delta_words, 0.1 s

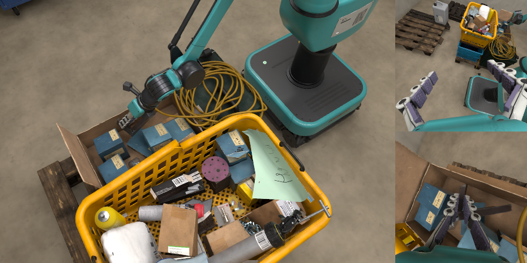R -284 1011 582, -59 81 -1, 61 45 65, 11. L 868 616 697, -59 66 -47, -78 -32 53, 116. Camera 1206, -2 88 47, 100 3 0

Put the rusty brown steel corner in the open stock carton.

R right 6 down 29 away 4 tipaway 0 close 11 L right 0 tipaway 0
